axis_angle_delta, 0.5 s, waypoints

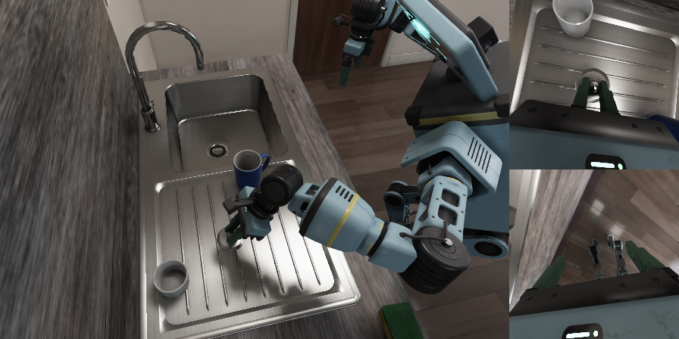R 430 46 1072, 0 0 -100, 0 -100 0, 110. L 454 674 981, 40 37 -84, 68 -73 0, 19. Camera 198 963 1714, 34 -52 -78, -84 -54 0

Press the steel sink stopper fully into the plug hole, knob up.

right position: 0.0 0.0 0.0
left position: 2.2 -2.6 2.8; rotation: 0.12 -0.16 -0.98 21.1; gripper: 0.0
